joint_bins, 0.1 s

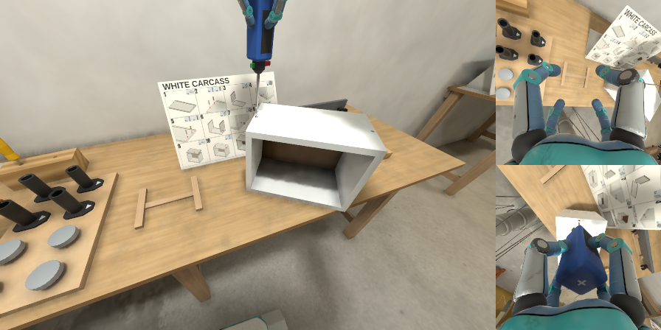R joints 86 37 -62 70 88 -99 121, 553 -154 419, 2 2 -100, 33 -94 -1, 34, tips 0 -23 121, 27 0 122, 0 25 122, -21 0 121. L joints 91 86 -95 127 -109 45 47, 469 278 385, 52 -24 -82, 75 -33 57, 70, tips 0 41 123, 42 0 123, 0 -42 123, -41 0 123. Torso joints 625. Base. Head -15 42. Camera 157 -22 426, 72 -19 -67, -26 -97 0

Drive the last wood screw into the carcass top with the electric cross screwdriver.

128 128 128 128 128 128 128 40 128 128 128 128 128 128 128 128 128 128 128 128 128 128 128 128 128 128 128 142 128 128 128 128 128 128 128 128 128 128 128 128 128 128 128 128 128 128
